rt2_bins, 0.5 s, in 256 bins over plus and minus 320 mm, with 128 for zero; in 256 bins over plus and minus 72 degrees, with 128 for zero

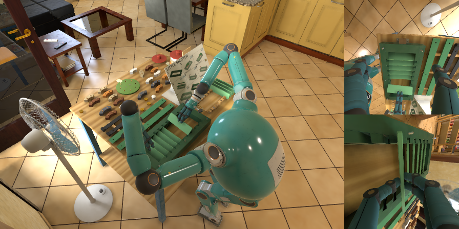R 377 -1 89, 15 74 -66, 7 65 75, 2, tips 0 -9 145, 12 10 146, -12 10 146. L 411 329 244, -2 -10 -99, 99 -11 -1, 126, tips 0 75 145, 12 -74 147, -12 -74 147. Base. Camera -82 760 1122, 38 -55 -74, -82 -57 0

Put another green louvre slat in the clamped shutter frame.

0 127 133 123 128 128 128 255 128 128 128 128 128 128 128 128 128 128 128 128 128 128 128 0 128 128 128 128 128 128 128 128 128 128 128 128
